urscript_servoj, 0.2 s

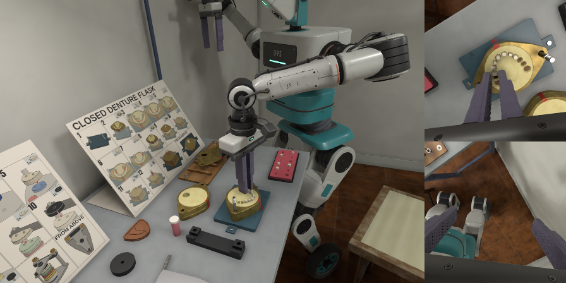R joints 158 48 -114 106 -41 106 -124, 310 -230 336, 0 0 -100, 0 -100 0, 128. L joints 114 53 -121 87 105 -79 140, 505 349 54, 0 0 -100, 94 34 0, 13. Torso joints 319. Base. Camera 786 852 497, -32 -83 -46, -91 41 -9
servoj([2.7521, 0.8351, -1.9856, 1.8549, -0.7079, 1.8561, -2.1609]) # right
rq_move(0) # right
servoj([1.9821, 0.9196, -2.1132, 1.5270, 1.8292, -1.3821, 2.4373]) # left
rq_move(230) # left
set_torso([0.319])
set_base([0.000, 0.000, 0.0000])

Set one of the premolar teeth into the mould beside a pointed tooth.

servoj([2.7530, 0.8356, -1.9853, 1.8542, -0.7075, 1.8574, -2.1611]) # right
servoj([2.0243, 0.9156, -2.1274, 1.5297, 1.8522, -1.4033, 2.4314]) # left
rq_move(209) # left
set_base([0.000, 0.000, 0.0001])
